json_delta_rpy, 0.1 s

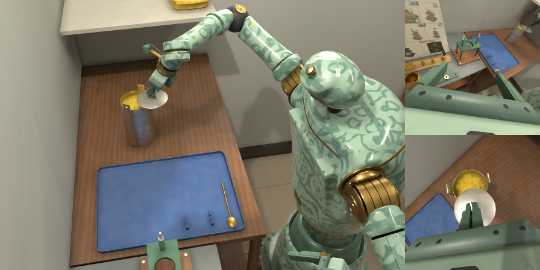R 585 -362 242, 43 -27 -86, -53 -85 0, 3. L 390 403 305, 62 -56 -55, -62 -78 8, 110. Base. Camera 623 749 1112, -13 -70 -70, -98 20 -2

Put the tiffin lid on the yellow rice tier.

{"right": {"position": {"x": 1.3, "y": -0.8, "z": -0.8}, "grip": 0.00}}
